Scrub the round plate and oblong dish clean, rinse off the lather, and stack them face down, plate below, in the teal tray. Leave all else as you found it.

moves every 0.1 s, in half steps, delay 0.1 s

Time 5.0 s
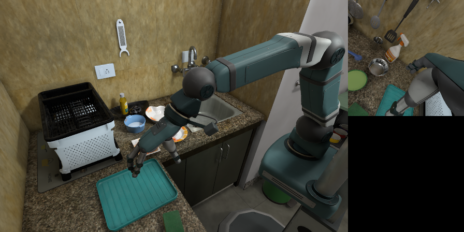C535 R487597330500600499406500465096t515488623i521606624m504606625e595536375

hold
R498502507
R485508542498508504500
R470514582496516511500
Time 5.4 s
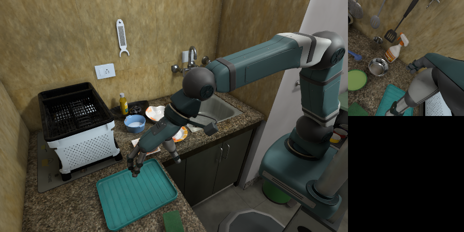C535 R487598331500600499406500466096t515488623i521606624m504606625e595536375

R464518603496520514500
R463518605496520514500
R462518604497520512500
R462520607498520514500
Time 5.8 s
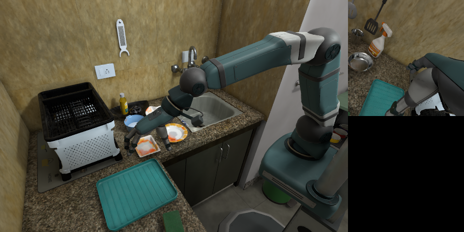C535 R479601351491599497403490480096t515488623i521606624m504606625e596534380

R464520610498518514500
R470520610500518513500
R474520609500518513500
R477520610501520514500
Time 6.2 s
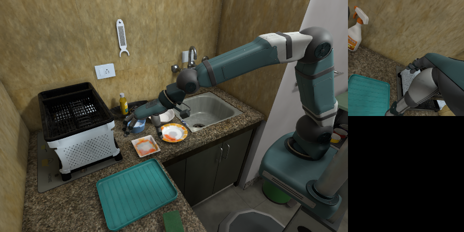C535 R472606373481598498402481494096t515488623i521606624m504606625e594535385

R481518612501520514500
R487518612501518514500
R491520611503518513500
R494520612501518512500
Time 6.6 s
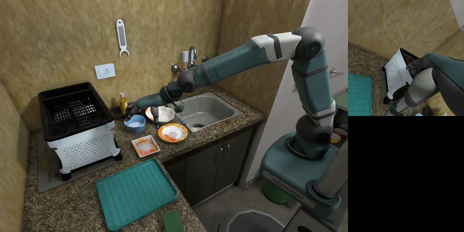C535 R467610395471596501405471507096t515488623i521606624m504606625e593535390

R497520612503520513500
R502518613503518513500
R507518612503518513500
R508520611503518513500
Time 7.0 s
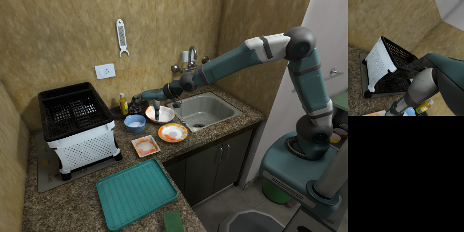C535 R467613418463593507409462519096t515488623i521606624m504606625e591537396

R511520611504518512500
R517518612504518512500
R521520611504518512500
R525518610504518512500
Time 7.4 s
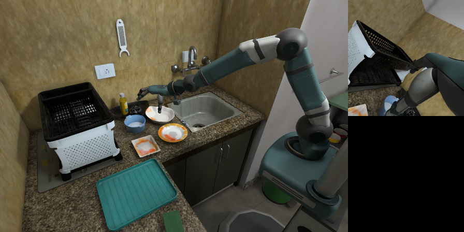C535 R469617441456589515417454530096t515488623i521606624m504606625e589539403

R529518607506518511500
R531518608506518511500
R536520607507518512500
R537520606507518512500
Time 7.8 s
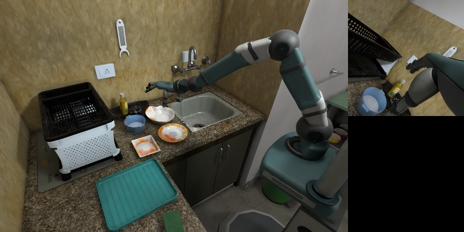C535 R475621464452584524425446539096t515488623i521606624m504606625e588541410

R541518603507518509500
R545518602507518509500
R549518601507518509500
R551520597507518509500
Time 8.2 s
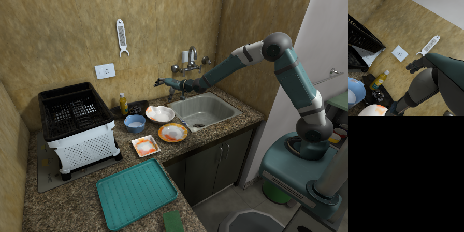C535 R483625485449579534435439545096t515488623i521606624m504606625e587545418

R554520598507518509500
R557518595509518511500
R560518593509518508500
R563518590509518508500
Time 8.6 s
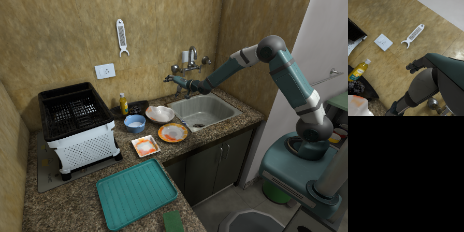C535 R494629505449573545446432549096t515488623i521606624m504606625e587549427

R565518589509518508500
R568520589509518508500
R568518586511518507500
R568518586511516507500
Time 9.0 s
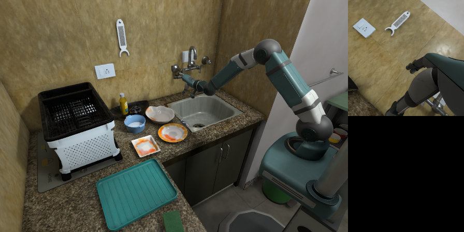C535 R508633524451567556456426551096t515488623i521606624m504606625e589554436

R568518586511516507500
R564518582508516507500
R541512552505510503500
R518504519
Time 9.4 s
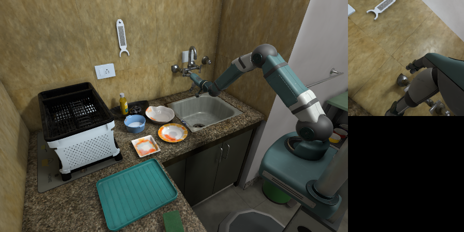C535 R521636542455561565466421550096t515488623i521606624m504606625e592561445

hold
hold
R501498502
hold
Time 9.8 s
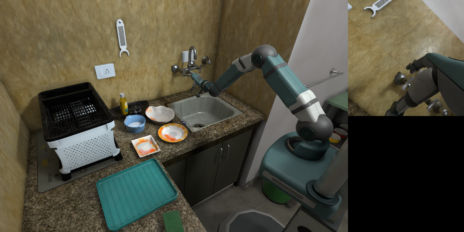C535 R522636542455560566466420550096t515488623i521606624m504606625e592562446

hold
R500498500
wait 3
R492502522
R483502544500502500500
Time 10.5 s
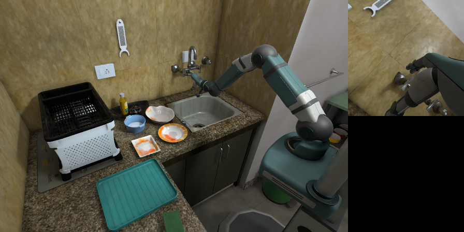C535 R522636542455560566466420550096t515488623i521606624m504606625e592562446

R480504552
R478502550
R480502549500502500500
R481504550
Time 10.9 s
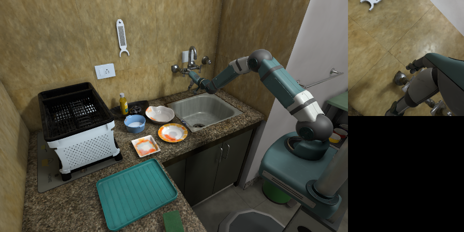C535 R518636552456560566466420550096t515488623i521606624m504606625e590569450

R481504550
R484502548501502502500
R498500540501502502500
R512500529500504500500
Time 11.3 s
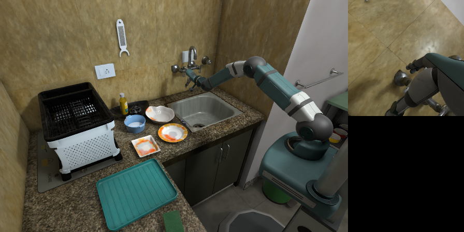C535 R514637563457560567467420551096t515488623i521606624m504606625e589578454

R523498520500504500500
R524498514500504500500
R524498514500504500500
R526498513
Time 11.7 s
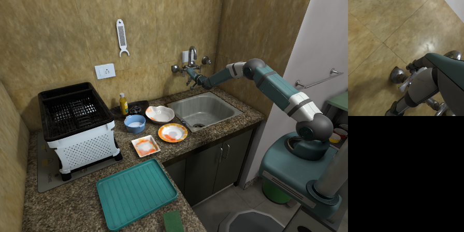C535 R517637567458561568468420552096t515488623i521606624m506606625e590580456

R516494498m497500500
R504490476501498502500
R498490446501496502500m497499500
R499494422500494500500m500499500
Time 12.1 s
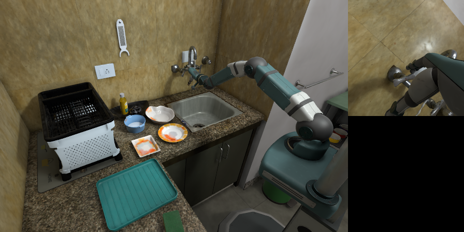C535 R520636567459560568469420551096t515488623i521606624m504607625e591577455

R501494410500494500500
R502496415500494500500m501500500
R499498444497496500500
hold
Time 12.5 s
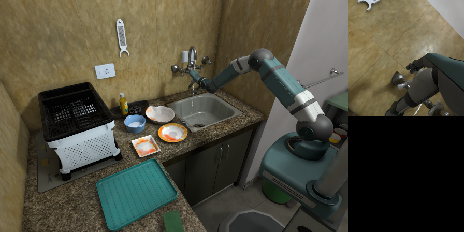C535 R520635550456560567467420549096t515488623i521606624m504606625e591566449

R498500497
R500500500500500500500
hold
R497500492
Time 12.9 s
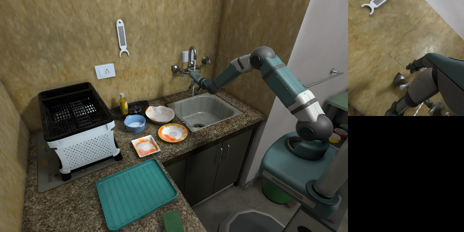C535 R520635547455560566466420550096t515488623i521606624m504606625e592564447

R476506463498494497500
R453510430493488495500t500501500i500499500m500499500
R443510412492486493500
R442510411491484492500t500502500i500499500m500498500
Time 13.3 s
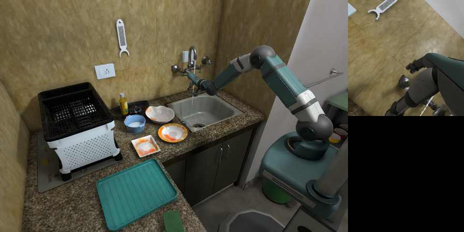C535 R515636539453562563463422550096t515488623i521605624m504606625e590562445

R441512409491484492500t500500501m500499500
R441510409489484493500
R440510407491484492500
R441510406491482492500m500499500
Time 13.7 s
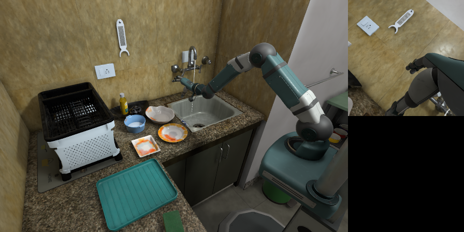C535 R503638520450569553453427550096t515489623i521604624m504605625e586558437

R446512405491482492500
R447512404491482492500t500501500i500499500
R450512402493482491500
R455512401493482491500t500501501i500499501
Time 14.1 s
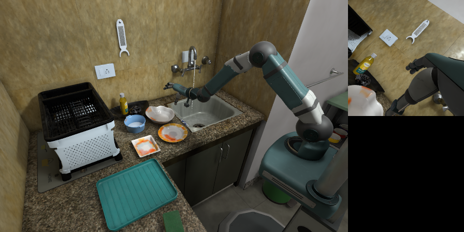C535 R491641500449575542442434548096t515489623i521604624m504604625e582555430

R459512400493482491500
R462510397493482491500t500501501m500499501
R465512395493482491500m500499500
R468512395494482489500i500499500m500498500
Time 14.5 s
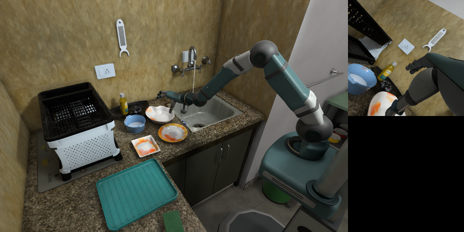C535 R483644479450580532432440543096t515491624i521603625m504604625e580552422

R473512394494482489500m500499500
R474512393494482489500t500501500
R479512392494482489500
R481512392494482489500i500499500m500499500
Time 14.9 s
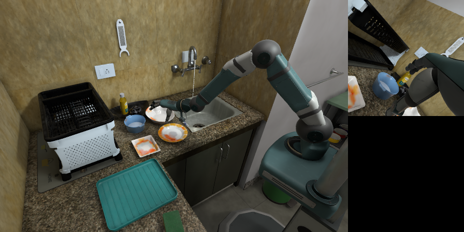C535 R477647457453585523423447536096t515491624i521602625m504603625e578550414

R487512390494482487500
R490512391496482488500
R495512390496482488500m500499500
R497514390496482488500t500501500i500499500m500499500
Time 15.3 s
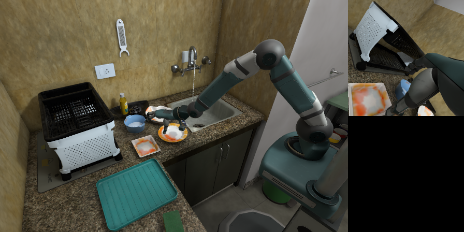C535 R474649435458590514414456527094t515492624i521601625m504602625e577548406

R503514391497482487500
R507512390497480487500t500502500
R510512390497480487500t500501500m500499500
R513512390497482487500m500498500
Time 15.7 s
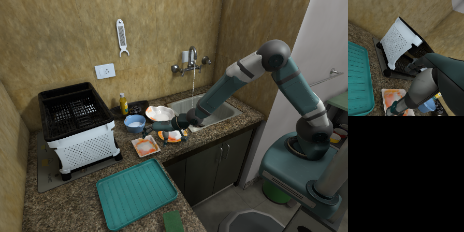C535 R475652412465593507408464515092t515493624i521600625m504601625e577546398

R519514391497480487500
R523514393497480487500i500499500
R527514392499480486500
R530514392499480486500t500502500i500499500
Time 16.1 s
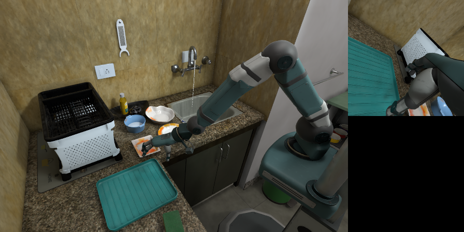C535 R479655389473596501404473502090t516494624i521600625m504599625e578545390

R534514394500480487500t500501500m500499500
R539514398500480487500t500502500i500499500m500499500
R543514400502480486500t499500500
R546514400502480486500t499502500
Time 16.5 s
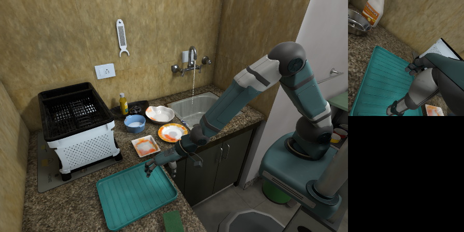C535 R486659368483599498402483488088t516496624i521598625m504599625e579544383

R548516399502478486500t499500500m500499500
R550516399503478485500t500501500i500499500m500499500
R552516401503478485500m500498500
R548514406503480488500m500499500
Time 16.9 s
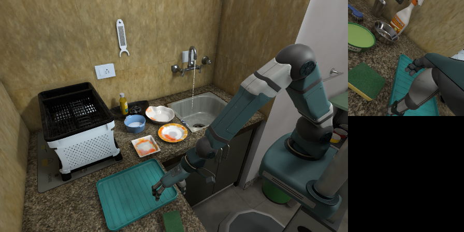C535 R497662348494600499404494473086t515496624i521598625m504598625e581544375

R531508440501488492500
R513502474
hold
hold
